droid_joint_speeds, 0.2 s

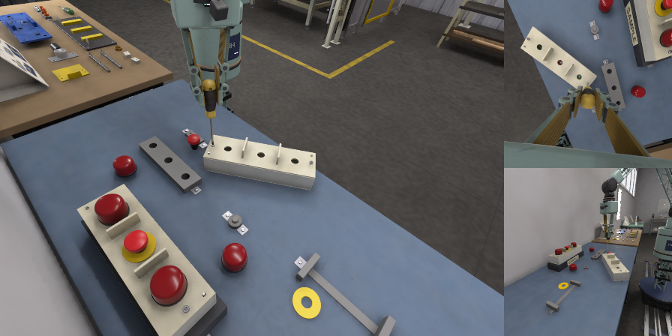R joints 42 41 92 0 48 165, 652 -557 235, 0 0 -100, -45 -89 0, 31. Torso joints 226. Base. Camera 1086 -894 569, -43 53 -74, 72 69 8

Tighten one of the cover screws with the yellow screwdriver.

[-0.01, -0.02, 0.00, -0.01, 0.01, -0.86, 0.88, 0.000, 0.000, 0.000, 0.00]
